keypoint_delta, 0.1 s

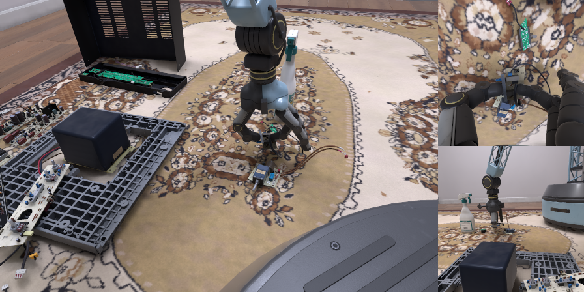R 111 465 593, 11 99 -2, 99 -11 -10, 22, tips 0 -26 157, 30 100 174, 0 19 160, -30 100 173. Camera 523, -2 63 78, 100 3 0

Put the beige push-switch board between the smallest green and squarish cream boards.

R512528505515499499486502502t500502499i500500500m500495498r500500500
